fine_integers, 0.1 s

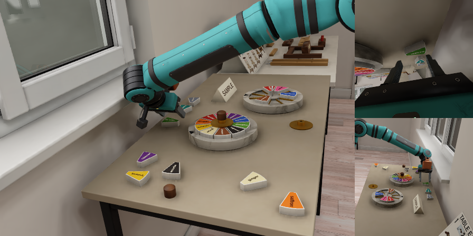R 849 -260 44, -14 -72 -68, 98 -20 0, 62. Camera 551 712 447, 26 -89 -38, -97 -24 -10
84913,-25963,4394,19243,15805,-8433,6186

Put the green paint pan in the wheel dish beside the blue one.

84898,-25992,4049,19245,15806,-8429,8286
